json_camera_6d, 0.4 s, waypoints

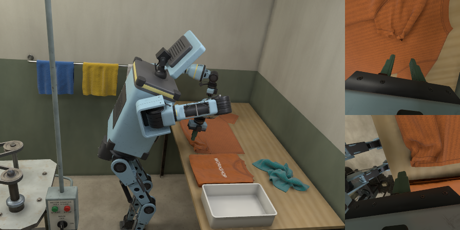R 131 148 2034, -25 86 44, 95 14 26, 0. L 281 -100 2443, -10 88 47, 32 -42 85, 40. Base. Camera 1981, 11 -87 -47
{"right": {"position": [0.131, 0.148, 2.034], "rotation": [-0.165, -0.486, 0.858, 0.954, 0.141, 0.264], "gripper": 0.000}, "left": {"position": [0.281, -0.100, 2.443], "rotation": [-0.941, -0.236, 0.241, 0.322, -0.417, 0.850], "gripper": 0.040}, "base": [0.000, 0.000, 0.000]}

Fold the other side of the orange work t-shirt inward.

{"right": {"position": [0.109, 0.187, 2.049], "rotation": [-0.163, -0.489, 0.857, 0.928, 0.218, 0.301], "gripper": 0.000}, "left": {"position": [0.287, -0.098, 2.446], "rotation": [-0.874, -0.301, 0.381, 0.476, -0.376, 0.795], "gripper": 0.040}, "base": [0.000, 0.000, 0.000]}
